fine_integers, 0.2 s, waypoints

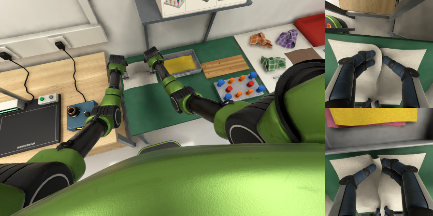R 705 -99 817, -1 0 -100, -100 0 1, 11, tips 0 -14 144, 12 14 146, -12 14 146. L 709 98 816, -1 0 -100, 100 0 -1, 14, tips 0 16 144, 12 -16 145, -12 -15 145. Base. Head -15 69. Camera 89 -15 1630, 35 -9 -93, -26 -97 0
70468,-9866,81667,22182,-22132,-117,1148,0,-1444,14421,1151,1388,14564,-1152,1440,14587,70906,9774,81598,-22168,-22114,100,1411,0,1575,14408,1151,-1569,14535,-1152,-1524,14538,0,0,0,-2602,11993

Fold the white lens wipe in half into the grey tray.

70588,-9924,81575,22180,-22129,-120,1194,0,-1389,14494,1151,1358,14596,-1151,1349,14603,70953,9773,81510,-22181,-22112,99,1595,0,1557,14485,1151,-1536,14609,-1152,-1678,14642,1,3,3,-2596,11991
